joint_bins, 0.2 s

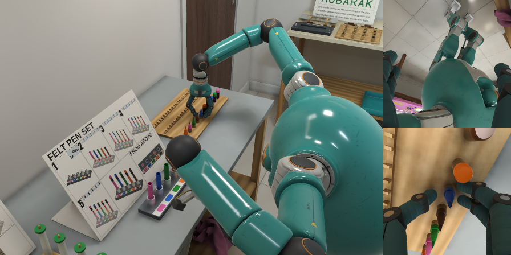R joints 136 93 -123 105 -75 67 20, 481 -382 36, -1 0 -100, -98 -21 1, 27, tips 0 -22 145, 12 21 147, -12 22 147. L joints 122 120 -73 131 -39 104 -8, 248 320 210, -34 -24 -91, 60 -80 -1, 126, tips 0 75 145, 12 -74 147, -12 -74 147. Torso joints 374. Base. Camera 152 947 888, 22 -80 -56, -96 -27 0

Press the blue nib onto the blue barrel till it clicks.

128 128 128 128 128 128 128 44 128 131 128 128 124 128 128 124 128 128 128 128 128 128 128 128 255 128 128 128 128 128 128 128 128 128 128 128 128 128
